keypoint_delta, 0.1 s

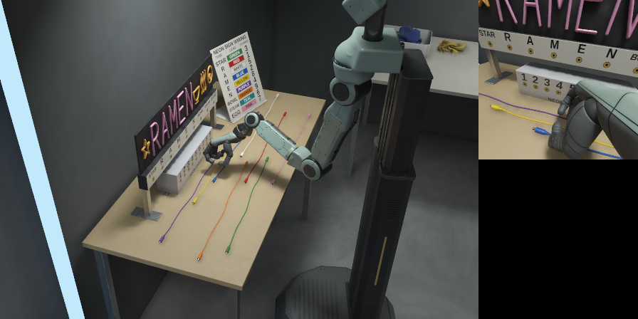R -100 1396 1886, -21 88 -43, -92 -3 38, 8, tips 22 37 129, 24 76 131, 8 52 90, -13 48 80. Base. Camera 2305, 0 59 81, 100 0 0

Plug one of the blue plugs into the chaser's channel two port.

R501522493493498499502498496t500500500i500501500m500500500r500500500 B500500500
